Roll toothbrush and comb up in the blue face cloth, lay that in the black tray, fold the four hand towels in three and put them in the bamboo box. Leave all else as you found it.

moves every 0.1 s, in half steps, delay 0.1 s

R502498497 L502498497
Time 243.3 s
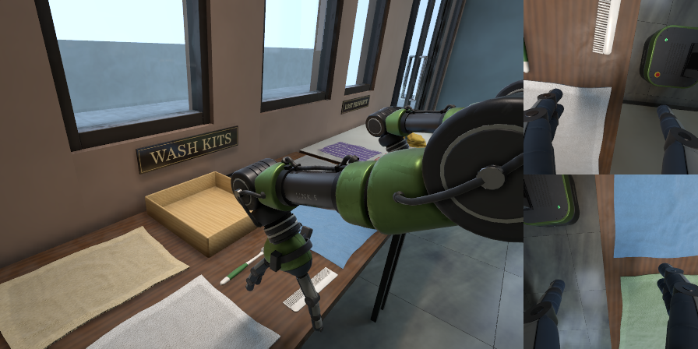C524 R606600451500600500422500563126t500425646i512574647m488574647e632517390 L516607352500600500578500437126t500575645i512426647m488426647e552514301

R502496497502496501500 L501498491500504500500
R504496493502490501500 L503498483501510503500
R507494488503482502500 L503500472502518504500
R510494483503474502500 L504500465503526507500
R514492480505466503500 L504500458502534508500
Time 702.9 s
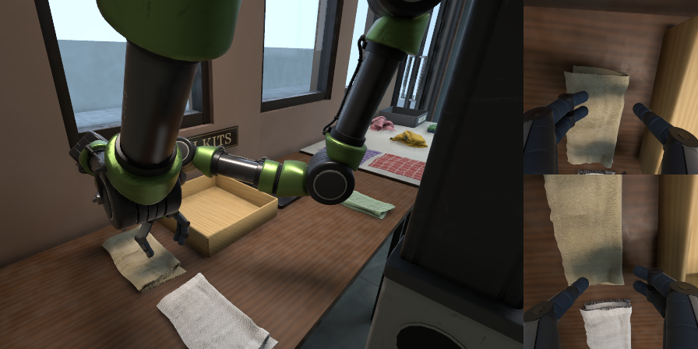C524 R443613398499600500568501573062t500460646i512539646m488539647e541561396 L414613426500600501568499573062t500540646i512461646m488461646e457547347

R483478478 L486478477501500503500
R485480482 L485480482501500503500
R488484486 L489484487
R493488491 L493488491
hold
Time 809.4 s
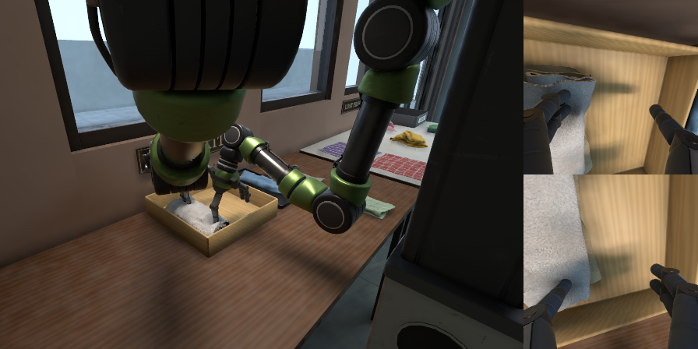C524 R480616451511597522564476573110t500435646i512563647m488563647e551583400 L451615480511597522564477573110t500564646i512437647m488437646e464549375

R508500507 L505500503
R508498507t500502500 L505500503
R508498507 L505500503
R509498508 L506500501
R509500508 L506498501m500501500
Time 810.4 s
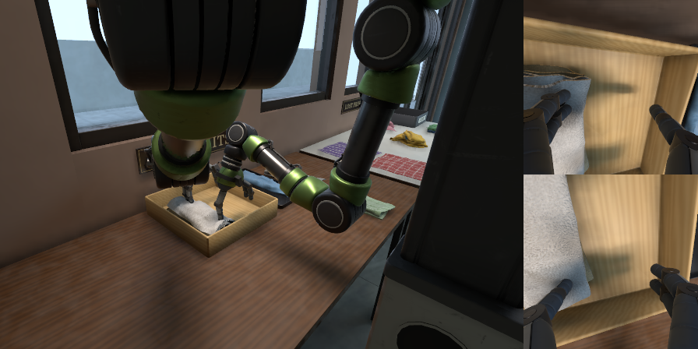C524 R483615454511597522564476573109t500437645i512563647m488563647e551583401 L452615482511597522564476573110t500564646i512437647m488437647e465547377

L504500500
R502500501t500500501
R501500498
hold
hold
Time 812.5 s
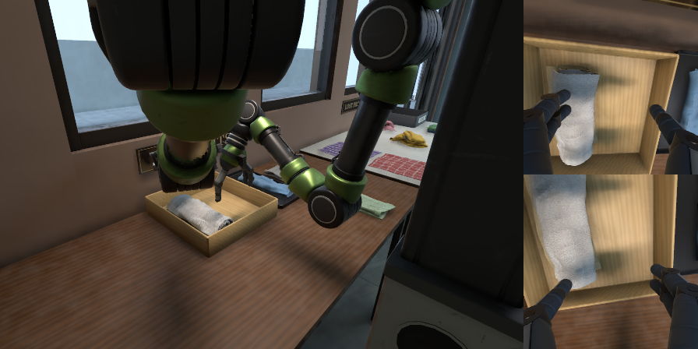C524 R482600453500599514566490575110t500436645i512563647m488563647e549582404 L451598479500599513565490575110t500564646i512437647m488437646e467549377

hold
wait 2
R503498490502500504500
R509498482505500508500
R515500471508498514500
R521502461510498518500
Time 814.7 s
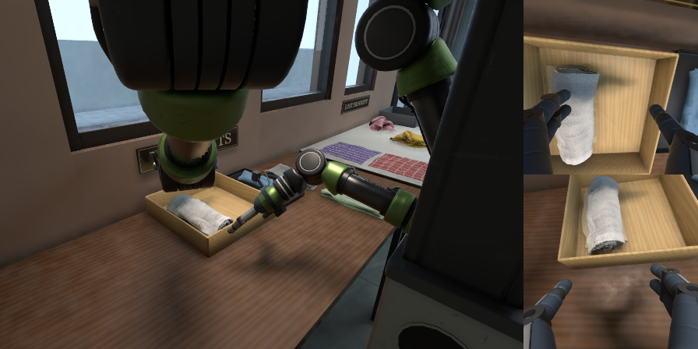C524 R496607420452579538565502576110t500436645i512563647m488563647e604567362 L451598479500599513566490575110t500564646i512437647m488437646e467549377

hold
hold
R496498502498500496500t500509500i500493500m500492500 L500500496t500492500i500509500m500510500
R490496508494500494500t500513500i500489500m500488500 L499502495t500488500i500512500m500513500
R483494520492500490500t500513500i500489500m500488500 L497504493499500502500t500488500i500512500m500513500
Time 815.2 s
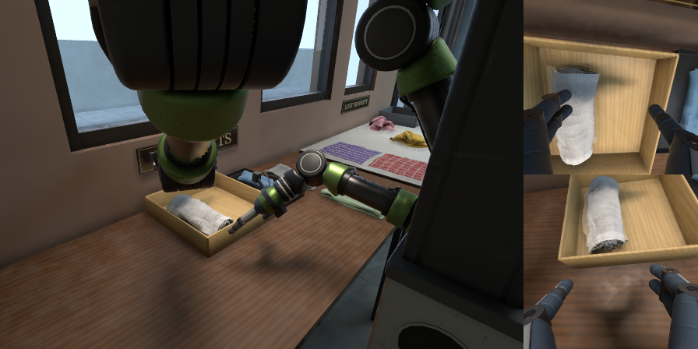C524 R496607420453580538565502576097t500443645i512558647m488557647e603568362 L451598479500599513566490575097t500558646i512443647m488444646e467549377

R479494527488500486500t500512500i500489500m500488500 L495506492497500501500t500488500i500512500m500513500
R475492534485500482500t500513500i500489500m500488500 L494508490495500501500t500488500i500512500m500513500
R473492537484500479500t500513500i500489500m500488500 L494510490t500488500i500512500m500513500
R469490540484500479500t500512500i500489500m500488500 L494510490495500501500t500488500i500512500m500512500
R471492541484500479500t500512500i500488500m500488500 L496510488t500488500i500512500m500512500
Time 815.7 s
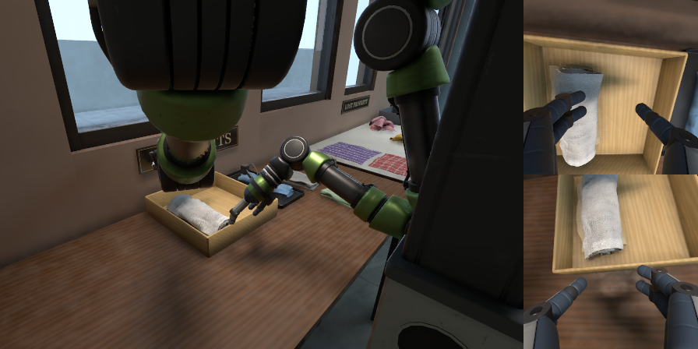C524 R491606427463588530565502576065t500460645i512543647m488541647e590576369 L450600478499599511566492575065t500542646i512459647m488461646e467549377

R469492540483500478500t500505500i500488500m500488500 L496508488495498501500t500489500i500512500m500510500
R469496540483500478500t500505500i500489500m500495500 L496508488t500496499i500503500m500503500
R468500539483500478500t500504500i500495500m500495500 L494508490495500501500t500497500i500502500m500502500
R468504539483500478500t500502500m500498500 L494510490t500496499i500503499m500503500
R466508538484500479500t500508499i500495499m500493499 L494510490495500501500t500489498i500509499m500508499
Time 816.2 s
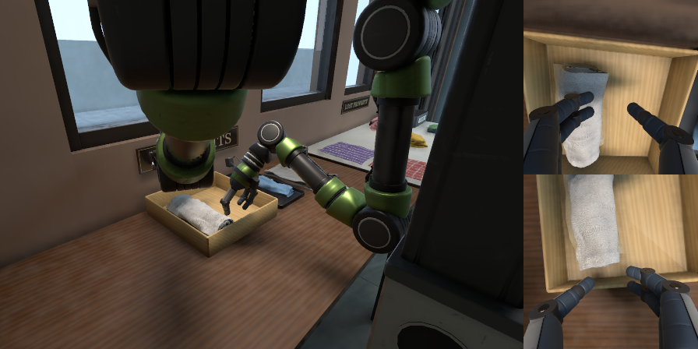C524 R485605436478596518565501576043t500469645i512530647m488530647e571583384 L449603476499600507565496576045t500531645i512468647m488470646e467549377

R466508538484500479500t500503499i500496499m500498499 L496510488t500498500i500502500m500501500
R468508534485500482500t500501500i500499500m500500499 L497508489496500502500t500493499i500506499m500506499
R473506530485500482500m500502500 L497508489496500502500t500504502i500498501m500498501
R478506524488500486500t500498501 L498504492t500503501
R483504518492500490500m500501501 L497502493497500501500t500505501
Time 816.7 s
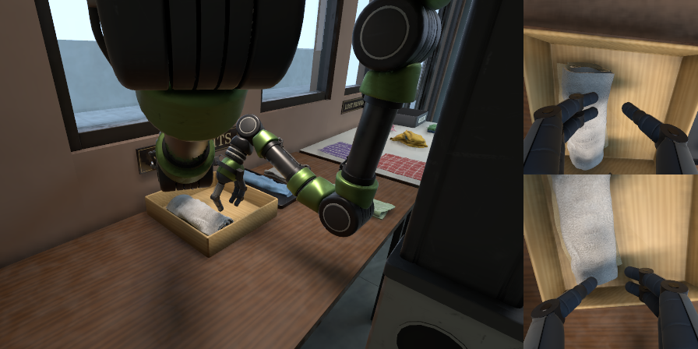C524 R478608444492600506565501576038t500472645i512528647m488527646e555583398 L448605474497600504565499576034t500525645i512474646m488475646e467548377

R490500508496500495500 Li500499500m500498500
hold
L500498496
hold
hold
R499500497
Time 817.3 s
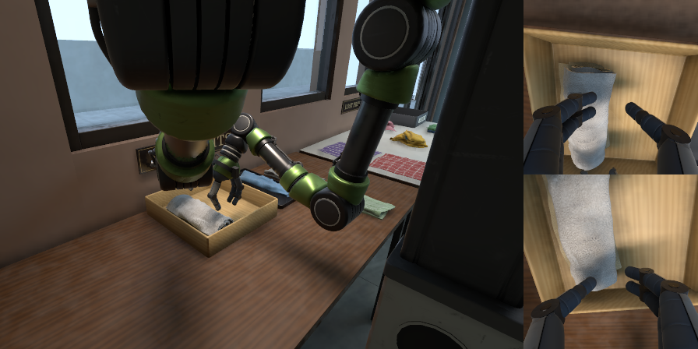C524 R476608445496600503565501576040t500471646i512528647m488528647e550583402 L448606474497600502565500576040t500529646i512472647m488472647e466548377

hold
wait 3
R498498496 L499498495 B500499500
R497498493 L497498493 B500497500
R494498490 L494498490 B500496500
R494500490 L494498490 B500495500
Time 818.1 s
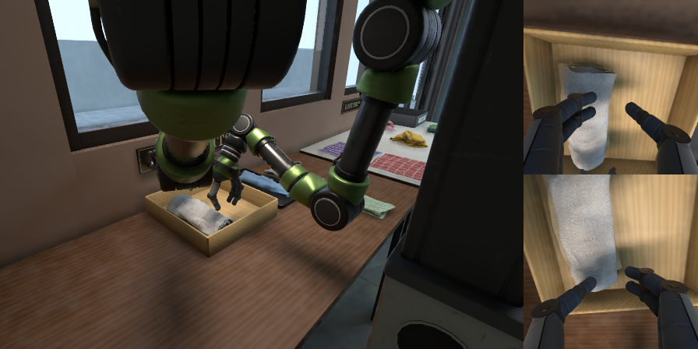C524 R476608445496600503565501576040t500471646i512528647m488528647e550583403 L448606474497600503565500576040t500529646i512472647m488472647e467548377

R492500486 L492500486 B500493500
R489498484 L490498482 B500492500
R487498483 L488498481 B500491500
R486498480 L486498480 B500490500
R484498476 L484498476 B500489500
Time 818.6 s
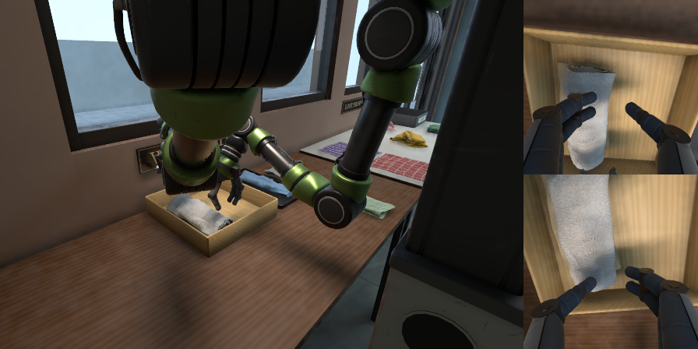C524 R477608446496600503565501576040t500471646i512528647m488528647e553583405 L448606474497600503565500576040t500529646i512472647m488472647e468551378

R482500475 L483500474 B500488500
R480498474 L481498473 B500487500
R479498473 L479498473 B500486501
R478498471 L478498471 B500485501
R477500468 L476498470 B500484500
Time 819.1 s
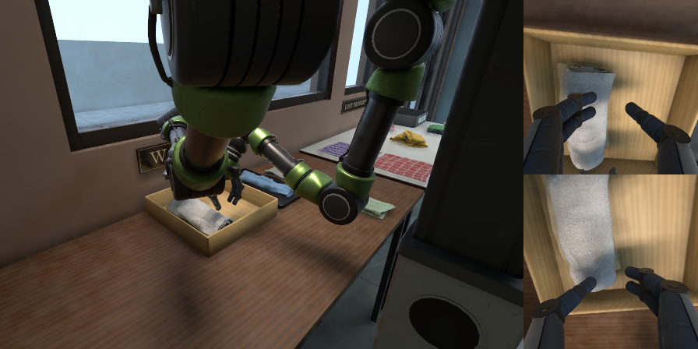C524 R476608446496600503565500576040t500471646i512528647m488528647e556583410 L448606474497600503565500576040t500529646i512472647m488472647e471554379

R477500468500500500500 L477498468 B500484500
R477498468 L477498468 B500484500
R476498467 L476500467 B500484500
R474498466 L474498466 B500483500
R474500466 L474500466 B500483500
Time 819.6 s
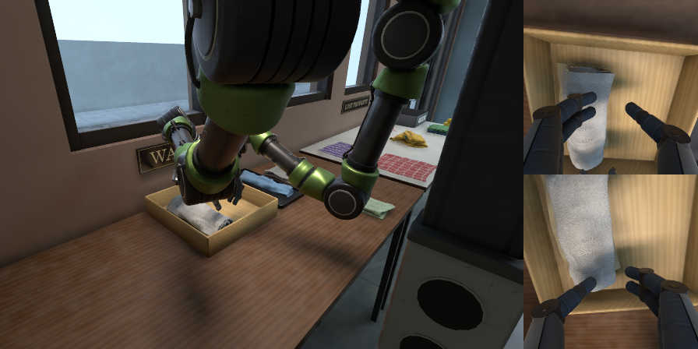C524 R477608446496600503565500576040t500471646i512528647m488528647e560582416 L448606474497600503565500576040t500529646i512472647m488472647e475557381

R476498467 L476498467 B500483500
R476498467 L474498466 B500483500
R476498467 L475498464 B500483501
R475498469 L476498467 B500484501
R475498469 L477498468 B500484500
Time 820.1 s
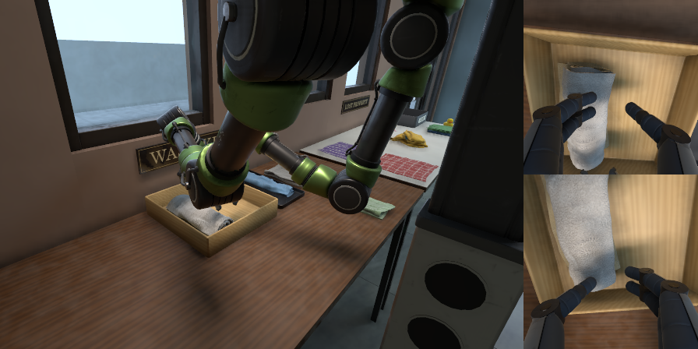C524 R477608446496600503565500576040t500471646i512528647m488528647e564582423 L448606474497600503565500576040t500529646i512472647m488472647e480561384

R476498470 L476498470 B500484500
R479500469 L479500469 B500485500
R480500472 L480498472 B500486500
R481500473 L481498473 B500487500
R480498474 L480498474 B500488500
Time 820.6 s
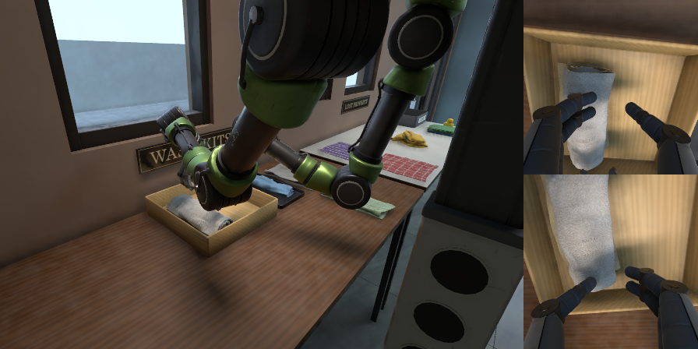C524 R477608446496600503565500576040t500471646i512528647m488528647e566582428 L448606474497600503565500576040t500529646i512472647m488472647e483563386

R482498475 L482498475 B500489500
R483498478 L484498479 B500489500
R488498481 L486500480 B500490501
R489498484 L489498484 B500492501
R490498485 L490498485 B500494500
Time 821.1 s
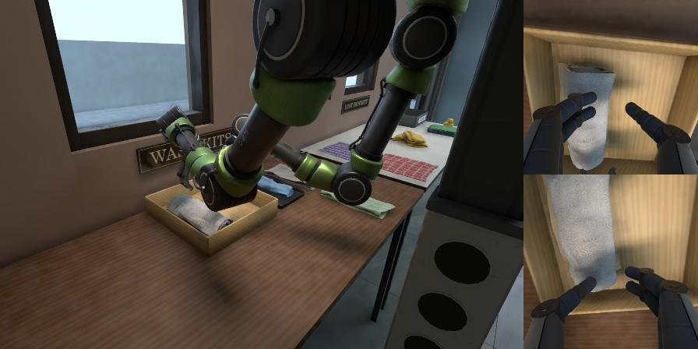C524 R476608446496600503565500576040t500471646i512528647m488528647e568581432 L448606474497600503565500576040t500529646i512472647m488472647e486564388

R492500486 L492498486 B500495500
R494500490 L493498489 B500496500
R495498492 L495498492 B500497500
hold
R499498497
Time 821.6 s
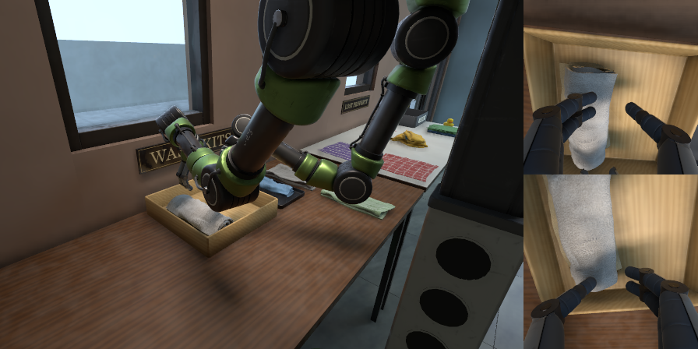C524 R476608445496600503565500576040t500471646i512528647m488528647e568581434 L447606474497600503565500576040t500529646i512472647m488472647e487565389

hold
hold
hold
Re500492500 L503500499e499492502
R503500499e503484499 Le500484500
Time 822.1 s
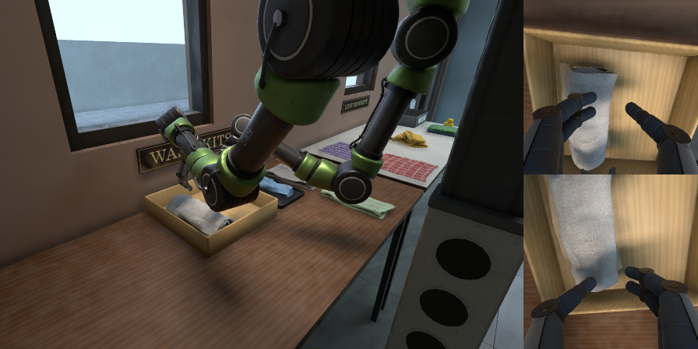C524 R476608445496600503565500576040t500471646i512528647m488528647e568581434 L447606473497600503565500576040t500529646i512472647m488472647e487565389

Re505476499 Le501474498
Re508468498 L501500498e501468498
Re508462498 Le501462498
R501500498e508456498 Le501456498
Re508454498 Le501454498
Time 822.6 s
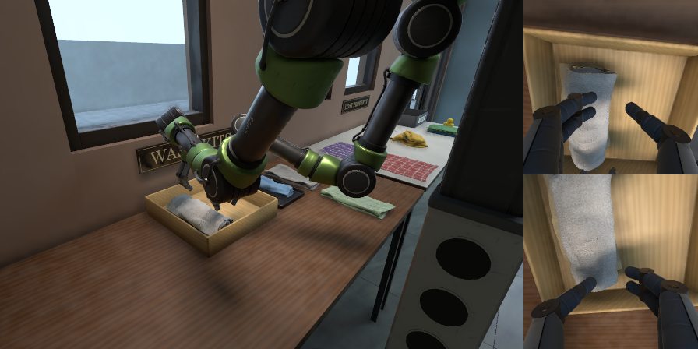C524 R476608445496600503565500576040t500471646i512528647m488528647e570574434 L447606474497600502565500576040t500529646i512472647m488472647e487558388

Re508452498 Le500452500
Re505454499 Le500452500
Re505456499 L501498498e499454502
Re503462499 Le499460502
Re503468499 Le499466502
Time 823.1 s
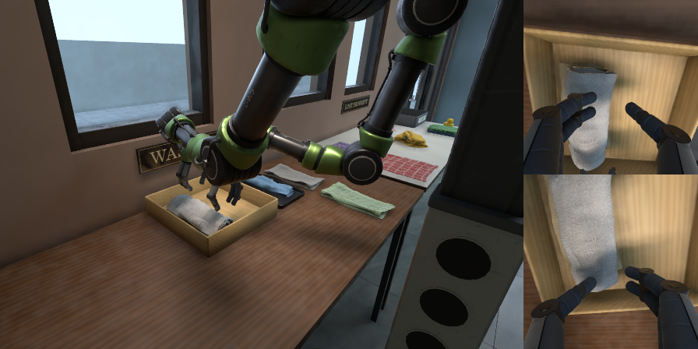C524 R476608445496600503565500576040t500471646i512528647m488528647e572566433 L447606474497600502565500576040t500529646i512472647m488472647e487549388

R503498499 L501496498
Re500486500 Le499484502
hold
R501496498
hold
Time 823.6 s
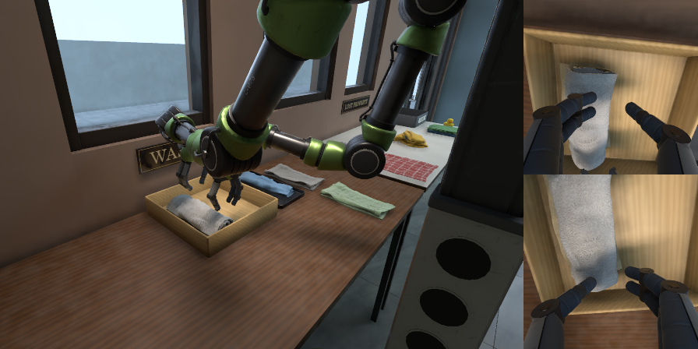C524 R476608445496600503565500576040t500471646i512528647m488528647e572561433 L447606473497600503565500576040t500529646i512472647m488472647e487545388

hold
R503500499497500501500 L503502499497500501500
R502502501493500503500 L503504499495500504500
R503508502490500506500 L503510499491500507500
R502510504489500507500 L501512498489500507500
R504514505486500508500 L501518498485500510500
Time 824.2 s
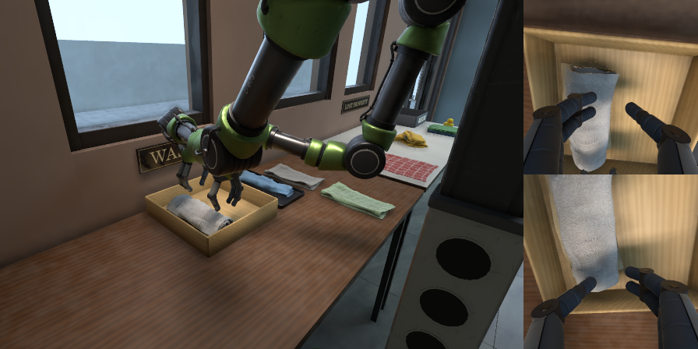C524 R476609445494600499565505576040t500471646i512528647m488528647e573561433 L447607473495600499565504576040t500529646i512472647m488472647e488544389

R504514505483502509500 L501520498482500510500
R506514506480502509500 L503520499482500510500
R506516506480500509500 L504520498482502510500
R504516505482500510500 L501522498482502510500
R503520502485500510500 L501524498485500510500
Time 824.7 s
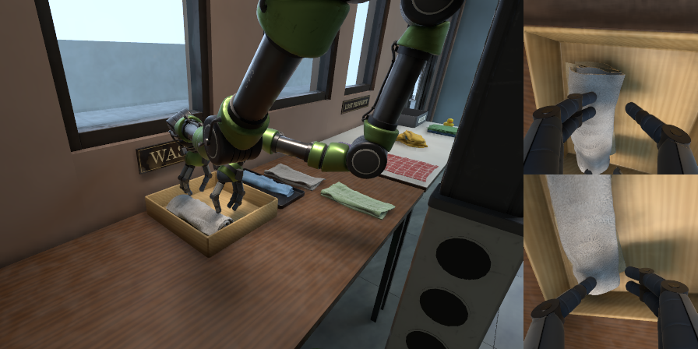C524 R477613447487598486564519574040t500471646i512528647m488528647e575562434 L447612473487598486565519574040t500529646i512472647m488472647e488541394

R503526502490500506500 L501530498489500507500
R503534499 L502534497
R501532498 L502532497
R501526498 L502526497
R501514498
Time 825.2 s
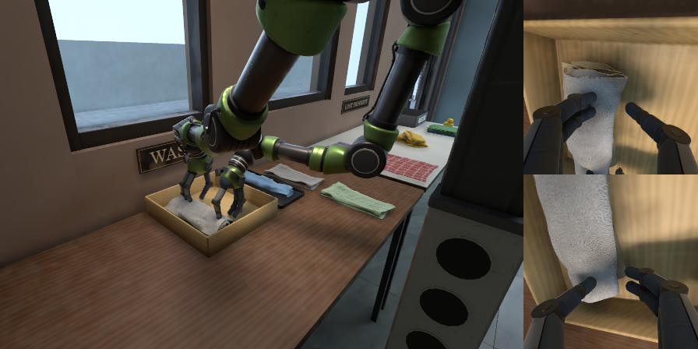C524 R477619447484597480564526573040t500471646i512528647m488528647e575562435 L447619473484596479564526572040t500529646i512472647m488472647e487536399

hold
L501500498
hold
R501500498t500499500
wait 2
R501500498t500505500i500494500m500495500 L501500498t500495500i500505500m500505500
R501502498 L501504498
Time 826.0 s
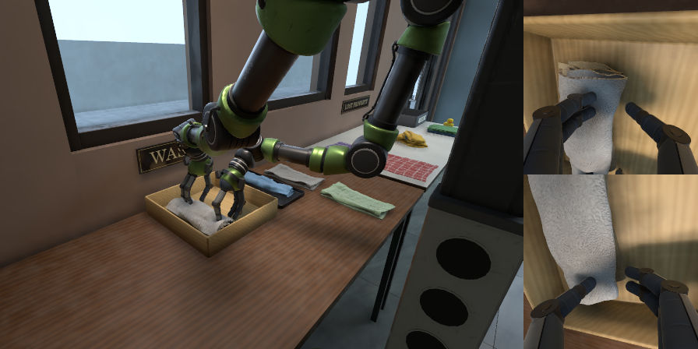C524 R477620447484597480563526573039t500472646i512527647m488528647e575562435 L447620473484597480564526573039t500529646i512473647m488473646e486535400

R499502497t500505500m500495500 L500504496t500495500i500505500
Rt500505500i500494500m500495500 L500502496t500495500i500505500m500505500
R499500497t500505500i500494500m500495500 L500500496t500495500i500505500m500505500
R500500496t500505500i500494500m500495500 L500500496t500495500i500505500m500505500
Rt500505500i500494500m500495500 L500500496t500495500i500505500m500505500
